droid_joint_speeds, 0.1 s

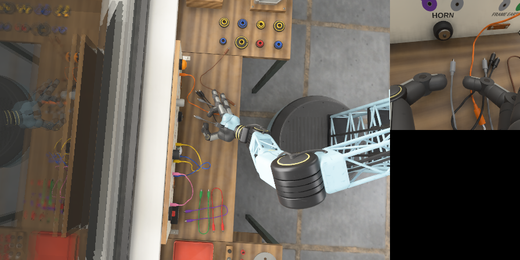R joints -20 82 -15 108 27 -50 104, 738 -55 38, 71 -33 -62, -33 -93 12, 24, tips 0 -25 158, 30 122 159, 0 22 160, -30 124 157. Torso joints 805. Base. Camera 793 118 1467, 0 -9 -100, -100 -3 1

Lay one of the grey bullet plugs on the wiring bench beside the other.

[0.05, 0.10, -0.02, -0.27, 0.07, 0.15, -0.08, 0.84, 0.000, 0.000, 0.000, 0.000, 0.000, 0.000, 0.000, 0.000, 0.000, 0.000, 0.000, 0.000, 0.000, 0.000, 0.000, 0.00]
